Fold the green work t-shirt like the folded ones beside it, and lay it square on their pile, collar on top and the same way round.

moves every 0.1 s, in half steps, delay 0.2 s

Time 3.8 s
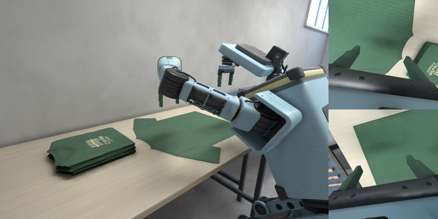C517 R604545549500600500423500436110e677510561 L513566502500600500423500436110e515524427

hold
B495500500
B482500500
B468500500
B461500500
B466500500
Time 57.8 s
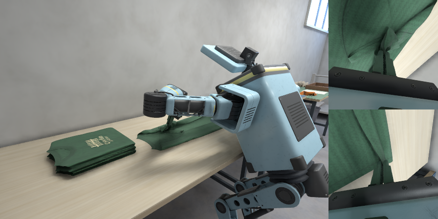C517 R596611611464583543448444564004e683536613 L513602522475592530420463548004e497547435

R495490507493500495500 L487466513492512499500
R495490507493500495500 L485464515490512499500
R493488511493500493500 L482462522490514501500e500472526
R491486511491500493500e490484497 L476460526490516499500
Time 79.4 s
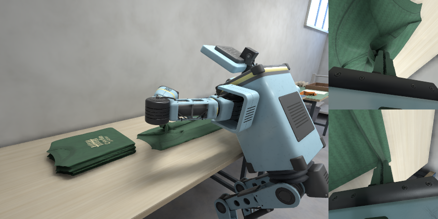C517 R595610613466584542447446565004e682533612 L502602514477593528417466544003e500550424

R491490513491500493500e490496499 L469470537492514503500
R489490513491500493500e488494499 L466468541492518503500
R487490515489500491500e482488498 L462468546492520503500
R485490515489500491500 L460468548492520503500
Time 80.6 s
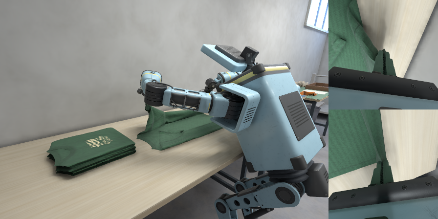C517 R587604623483596521439473574004e671531612 L477585545485597519446476581003e496541458

R489502513493500495500e478508500 L467512539501516506500
R491506511493500495500e482508500 L469518535499516506500
R493508509491500495500e476504498 L473518533499514506500
R493506509493500495500e478504498 L477518530500512504500
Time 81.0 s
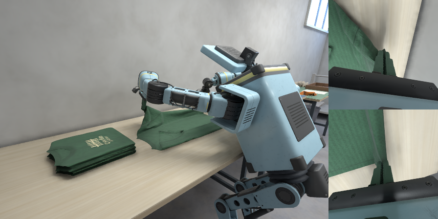C517 R584605626488598515438480576004e667533611 L470587553484597520458475587003e498541468

R493504509495500494500 L478518526500512504500
R495506507496500496500 L480518524500510504500
R497508506496502496500 L484520522498508502500
R497506506496500496500 L487516517498508502500
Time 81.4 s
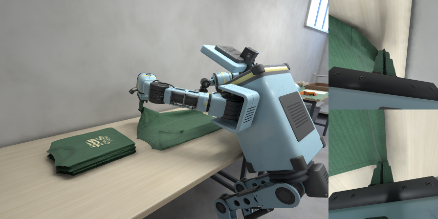C517 R583606628492599511437486576004e662534611 L464591560483596521467474591003e500543475

R496504504 L489512511500506502500
R498502502 L492508505500504502500
L498502502
hold
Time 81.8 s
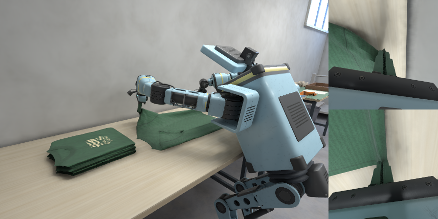C517 R582608629493599508437489577004e660536611 L462595563483596521472475593003e501545481

hold
hold
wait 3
R502498498 L505500493502498500500
R504498496502500502500 L511500485502496498500
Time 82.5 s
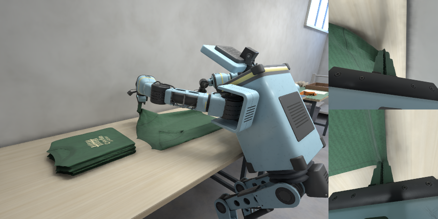C517 R582608629493599509437489577004e660536611 L462595563482596521472475593003e501545481

R503496494 L514498481502494498500
R505496493504500504500 L518498478502494498500
R505496493504502504500 L520498476502492498500
R507498491504502504500 L522498474502490498500
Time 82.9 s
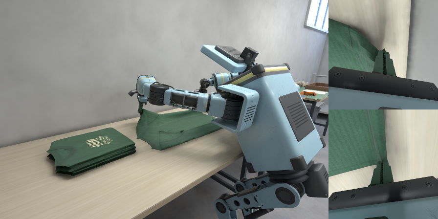C517 R582607628492599510437487577004e661535611 L464594560482596522469474591003e500545477

R507498491506500503500 L525498470502490498500
R507498489507500505500 L527500467504490498500e490494459
R509498489507500505500 L529500465504488498500e492492455
R511498489507500505500 L531500463504488498500
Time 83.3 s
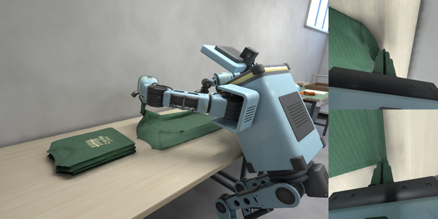C517 R584607626489598515438481576004e665534611 L469594554482596522462472588003e498545469

R511498489509500507500 L532500459504486496500
R509498487509500507500 L534500459506484495500
R511500485509500507500 L536502459506482497500
R513500485511500509500 L536502457506482497500
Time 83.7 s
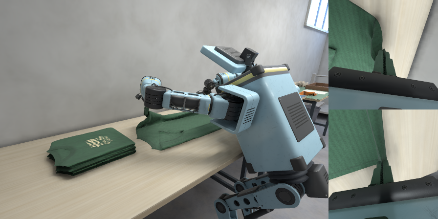C517 R586606624484596521439474575004e669533612 L476594545481595524453470583003e496545458

R513502487511500509500e520488498 L534502457506482495500
R513502485511500507500e518488498 L534506459508480495500
R511504485511500507500 L534512459508480497500
R513508485509500507500 L535518461508480495500
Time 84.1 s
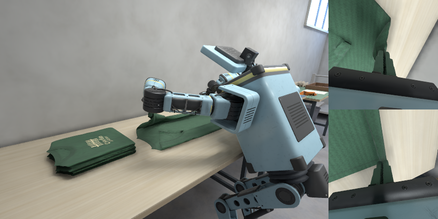C517 R589606621478593528441464573004e674532612 L484594536479594526441467574003e496546447

R513510485509500507500 L533520463508480495500
R511508487511500509500 L531522463508482497500
R511510487511500507500 L531522463506484497500
R511508487509500507500 L529520465506484495500
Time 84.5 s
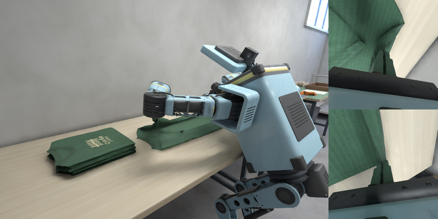C517 R592608617472590535443456570004e678532612 L491598528477593528430464562003e497548437

R509508489507500507500 L525520470506484495500
R507508489507500505500 L524520472506486495500
R507510491507500505500 L522520474506488497500
R507510491507500505500 L520520474504488498500
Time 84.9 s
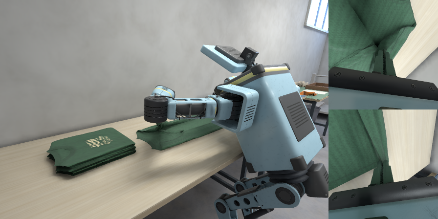C517 R594610615468586540446449567004e681534612 L498603521476592530422463551003e498550429

R507508493506500503500 L520516478504488498500
R505506493504500504500 L518516480504490498500
R503504494504500504500 L513514483504492498500
R504504496504500504500 L511512487502494498500
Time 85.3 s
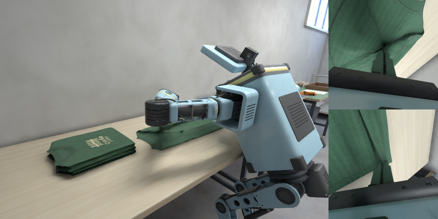C517 R595611613465583543448444564004e682536613 L502606516475592531418463543003e500552424

R502504498 L507508491500496498500
hold
hold
hold
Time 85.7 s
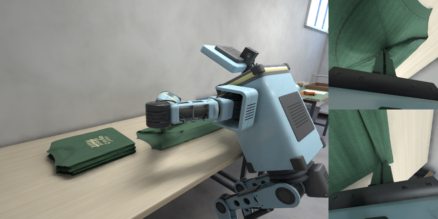C517 R596612612463581545449442563004e682537613 L504609513475592531416463539003e501553421

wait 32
R502500498 L504502496502498500500
R504502496502500500500 L509506489500496498500
R505502493502500502500 L513510483500496498500
R505504493502498502500 L514510481500496496500
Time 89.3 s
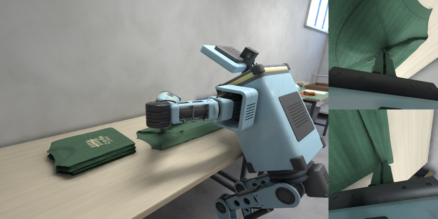C517 R596612612463581545449442563004e682537613 L504609513475591531415463539003e501553421

R507504493504500502500e500500500 L516510480500494496500
R507504493504500504500e502500500 L516512480500494496500
R505502493 L513510483498496496500
R504502496 L509506487498496498500
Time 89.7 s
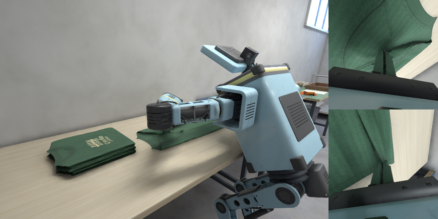C517 R597613610462580547449440562004e683538613 L507611509475592530413465535003e502554418

L505504493
hold
hold
hold
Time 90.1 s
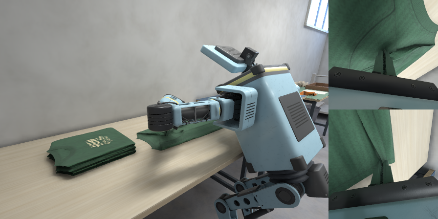C517 R598614609461579547450439561004e683538613 L509613506476593529412467533003e503554417

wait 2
R500500500502500500510 L500500500500500500510
R500500500502500500508 L500500500500500500509
R502500498500500500500
hold
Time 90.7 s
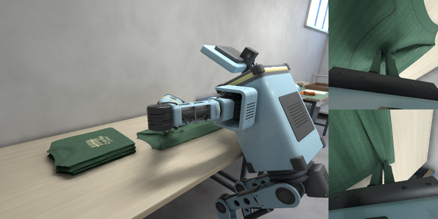C517 R598614609461579548450439561013e683538613 L509613506476593529412467533013e503554417

hold
hold
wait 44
R500500500500500500508 L502500500500500498510
R500498500496500498500 L504498498498500496500
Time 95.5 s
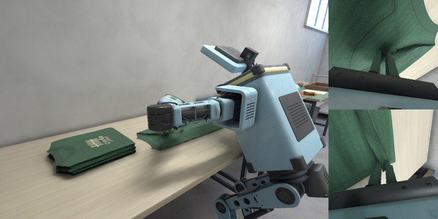C517 R598614609461579548450439561012e683538613 L509613506476593529412467533012e503554417

R504498496493500495500 L506498495493500495508
R507500491491500493500 L512498495491500493500
R511502485491500493500 L515500493489500491500e493490513
R516502482491500493500 L517500490491500493500
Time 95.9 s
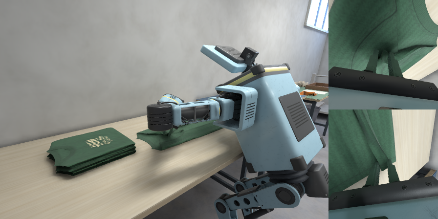C517 R599613608463581545448442563020e683537613 L510613505479594526411471534025e503554417

R518504478491500493500 L517500490493500495500
R518504478491500493500 L519502488491498495500
R516502478491500493500 L517502488491498493500
R516502480489500493500 L519500490491498493500
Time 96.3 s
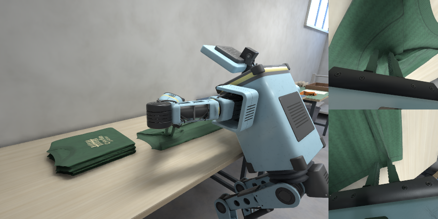C517 R602614605467586540446448566020e684536612 L514612504484596521409477536025e502553419

R516502480489500491500e502488498 L519500492491498493500
R515502483489500491500 L520500494493498493500
R511502485489500491500 L518502494491498493500
R507502489491500491500 L518502494491498493500
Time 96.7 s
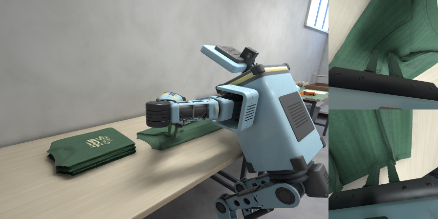C517 R606614600473591533442458570020e685535612 L519613502489598514408485535025e501552421

R505498493491498491505 L518498496491496493503
R504492496489492491500 L518490498493494495500
R502486498489490489505 L518482500495492494504
R502476498491488489500 L518476500495490494500
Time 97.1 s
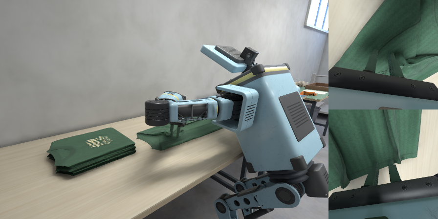C517 R607614598479594526439467572025e685534612 L522612500494600507406492534028e500552424

R502468498491488489504 L516470503493490495503
R502466498491490489500 L514464503494492497500
R500462498491490489503 L514462505496492496500
R502462498493490491500 L514462505495492494500
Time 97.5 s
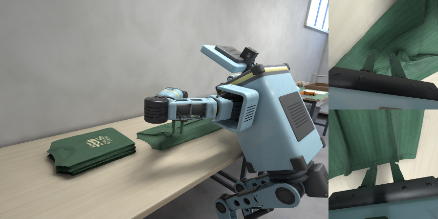C517 R608609597486597517430478568033e685530611 L526607501497600503404497527034e499550428

R500468500493492493500 L510468503496494496500
R500484500 L506482503498496498500
R500496500 L502496502500498500503
L500500500500500500500
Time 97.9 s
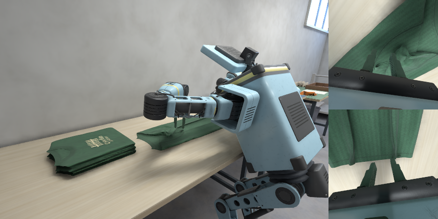C517 R608602597491599512425485565036e685527610 L529600502500600501403500523034e498548431

hold
hold
hold
R500498500e500508502 L500498500
R500486500e507524507 L500488500e500504500
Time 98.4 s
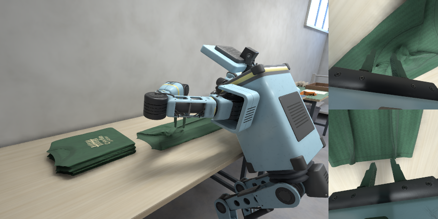C517 R608601597491599511425486564036e685527610 L529599502500600500402500522037e498547432

R500470502502500500500e509530511 L500472502e500506502
R500456502e509520509 L500456502502500500500e502496502
R500448500e506508503 L500446502e504486504
R500444500e504502502 L500444500e503482506
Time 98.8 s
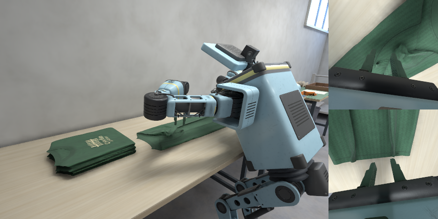C517 R608596597491599512425485564036e686531611 L529594502500600501402500522037e498548432

R500454502e502494500 L500456500e502482504
R500466500e502490498 L500466500e504482502
R498462498500500502500e502488496 L500462500e504478502
R500458500e500488496 L500458500e506476501
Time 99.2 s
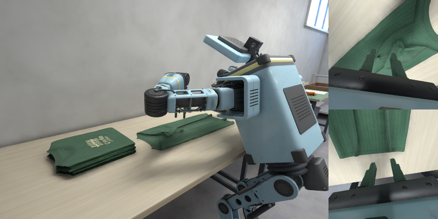C517 R608585598491599512425485564036e687531612 L529583502500600501402500522037e498544433

R500462500500500500500e499492494 L500462500e506480503
R500474500500500498500e497496494 L500472500e508484501
R500490500e497508494 L502488500e508496501
R500502498498500498500e498518496 Le506508501
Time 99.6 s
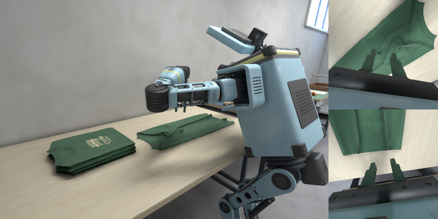C517 R608576597490599512425485564036e688529611 L529575502500600501402500522037e500539433

L500502500498500498500
hold
L500498500
hold
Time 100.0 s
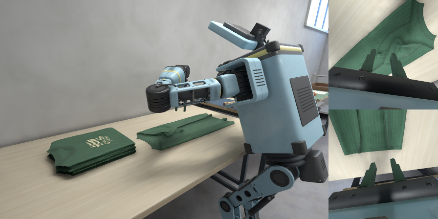C517 R608577597492599511425487564036e687531610 L529574502501600500402501522037e501540433

B500498500
B500491500
B500483500
B500479500
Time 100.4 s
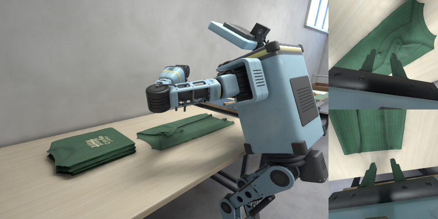C517 R608576597492599511425486564036e687531610 L529574502501600500402501522037e501540434

B500481500
B500489500
hold
hold
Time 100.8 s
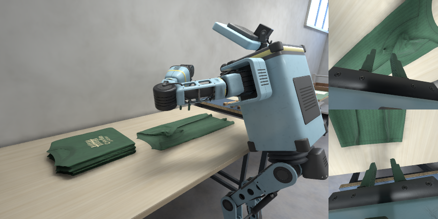C517 R615576603491599511425486564036e693531615 L536574508500600500402500522037e507540439

hold
R502500502
hold
hold
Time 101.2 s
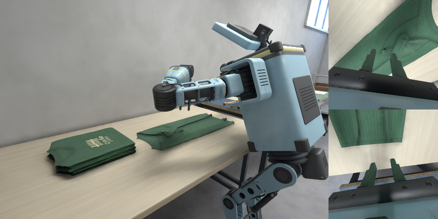C517 R614576602491599511425486564036e694531615 L535574507501600500402501522037e507540439

hold
R492504503500496500500 L507504505500498500500
R487508507500490498500 L515506511500494500500
R485512509498486498500 L521508514500492500500
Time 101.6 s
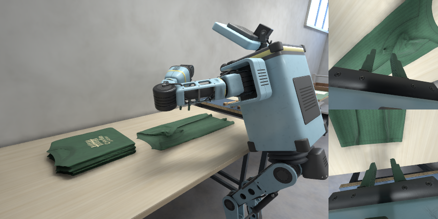C517 R614576603491599511424486564036e694531615 L536574507501600500402501522037e508540439

R483510510498486498500 L521508514500492500500
R481512510500486498500 L524510516500492500500e499500530
R479512510500484496500 L526510518500492500500e497492528
R479514510498484496500 L528510520500492500500e497498532
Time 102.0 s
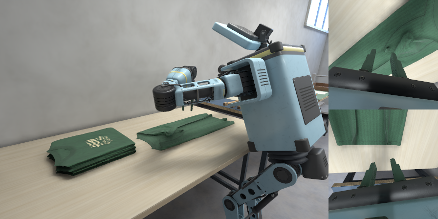C517 R611579605492599509418488556036e691532616 L540576511501600500401501516037e507542444

R479514512498482498500 L530510521500490500500e499506536
R479514512500480498500 L532512523500490500500
R477512512500480498500 L534512523500490500500
R477516510498480496500 L536516523500490500500e504506546
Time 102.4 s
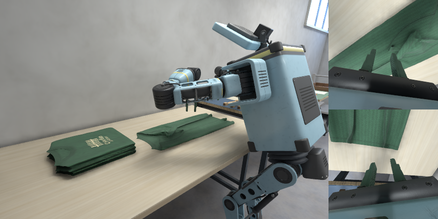C517 R606582607493600507411491545036e687533616 L547578515500600500400500509037e507542451

R477516510498478496500 L539514527500488500500e502494548
R477518512498478496500 L541514528500488500500e505498552
R479518512498478496500 L543516528500488500500
R481518510498476496500 L545516530500488500500
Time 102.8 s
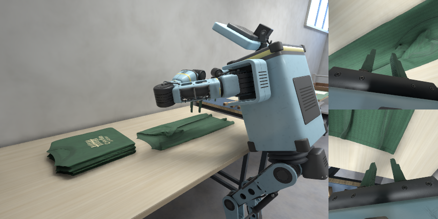C517 R601585609495600504405494530036e681534615 L555582521500600500400500501037e507543461

R481516510500476496500 L547516530500488500500e515506559
R483518510500476496500 L549518532500486500500e517504559
R485518507498474496500 L549518534500486500500e521510560
R487520507498474496500 L553518535500486498500
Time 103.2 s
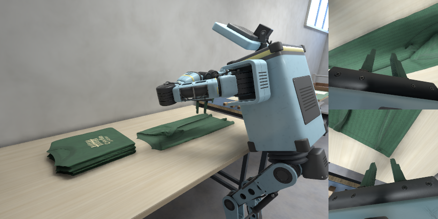C517 R597589612498600502401497513036e676536615 L564585528500600500400500491037e510545474

R490520505498474496500 L553518535500486500500
R492518505498476498500 L555520535500486500500e530496562
R494516503500476500500 L560520539502484500500e532488563
R494516503500478500500 L564518542502482500500e542500566
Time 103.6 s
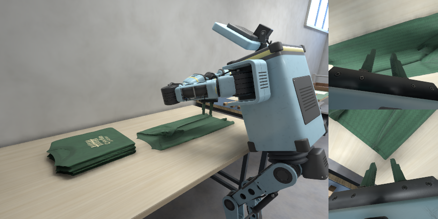C517 R594593613500600500400500495036e672537614 L574589534500600499402500482037e516548488

R494518505500478500500 L570518546500482500500
R494518505500478500500 L573518548500482500500
R496518502500476500500 L575520550500482500500
R496516502500478500500 L575520548500482500500
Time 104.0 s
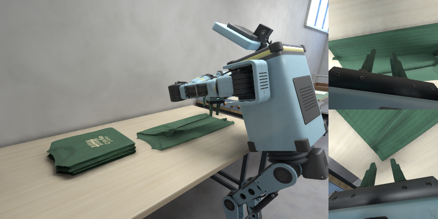C517 R593597614500600500403500476036e670539614 L590594545500600500405500468037e525547503

R496516502500478500500 L572520546502482500500
R496516500500478500500 L570520544502482498500
R496514500500480500500 L564518542502484498500
R496514502500480500500 L558518539500484500500e557504533
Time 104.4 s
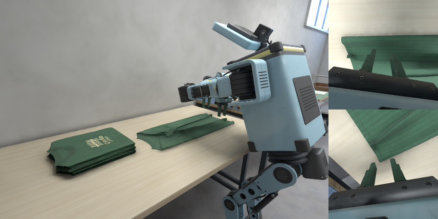C517 R592601614500600500409500459036e669540613 L607598556500600500411500455037e540551516

R498516502500480500500 L551518534500484500500e553502529
R500516502500482500500 L545518530502486500500e546506520
R500516500500482500500 L538518523502486500500e539510515
R498514500502484500500 L530516519502486500500e531508511
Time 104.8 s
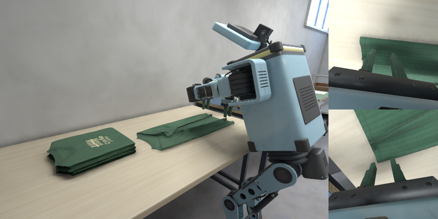C517 R591604615500600500415500447036e668541613 L618602563500600499416500445037e553553523

R500516498500486500500 L521518514500488500500e525510506
R498512500 L517518511e518506504
R500514500500498500500 L513518509
R500516500 L511516507
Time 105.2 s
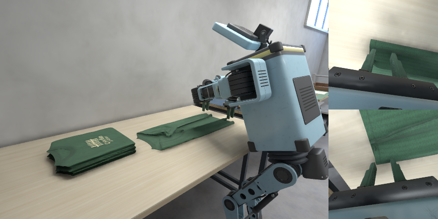C517 R591607615500600500422500437036e668543612 L625606568500600500423500437037e561555526

R500512500 L509514507
R500512500 L509516505
R500512500 L506516503
R500510500 L504512502
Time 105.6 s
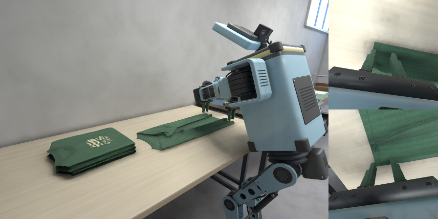C517 R591611615500600500423500437036e668544612 L627610569500600500423500437037e564556527

R500510500 L502510502
hold
L500502500
hold
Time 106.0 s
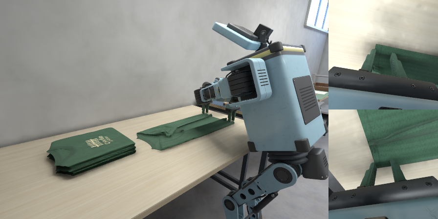C517 R591613615500600500423500437036e667545612 L628613570500600500423500437037e565558527

hold
R498506498500500500503 L498506500500500500503
R496512498500500500506 L496512498500500498505
R496514496 L494514499
R496512498 L494512499
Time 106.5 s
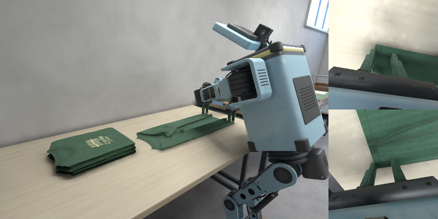C517 R591614614500600500423500437042e667545612 L628614570500600500423500437042e565558527

R498508498 L496508500
hold
hold
hold
